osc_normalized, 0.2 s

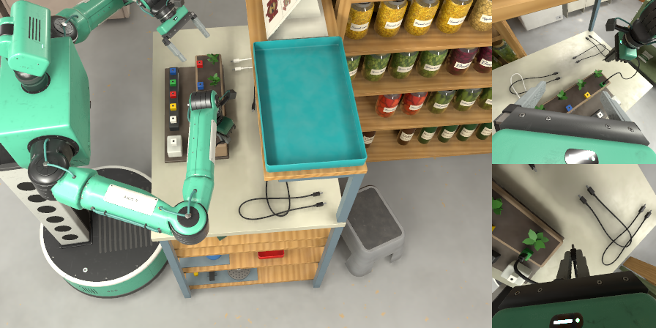R 563 -81 167, 25 -3 -97, 72 -67 21, 11. L 504 194 316, 54 -50 -68, -72 -69 -6, 110. Base. Camera 512 -987 1649, 6 47 -88, 99 -15 -1

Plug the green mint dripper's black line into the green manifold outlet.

[-0.101, 0.139, 0.079, -0.012, 0.166, 0.406, 0.99, 0.000, 0.000, 0.000, 0.000, 0.000, 0.000, -1.00, 0.000, 0.000, 0.000]
